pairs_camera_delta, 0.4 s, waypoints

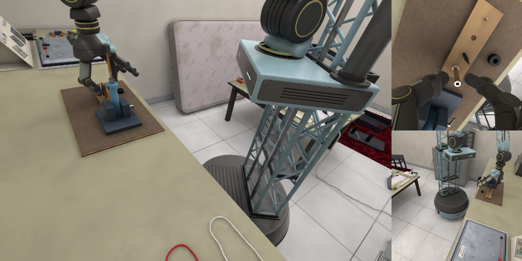R -315 -150 660, -7 75 66, 49 -55 68, 25, tips 0 -25 176, 30 123 159, 0 23 178, -30 124 157. Camera 1209, 10 -78 -61

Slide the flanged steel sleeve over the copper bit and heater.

position x=-1 y=+1 z=+2 rotation rx=+0.5 ry=+0.1 rz=+0.0 grip=-9 thumb thumb_x=+0 thumb_y=+5 thumb_z=+0 index index_x=+0 index_y=+2 index_z=-2 middle middle_x=+0 middle_y=-4 middle_z=+0 ring ring_x=+0 ring_y=+0 ring_z=+0
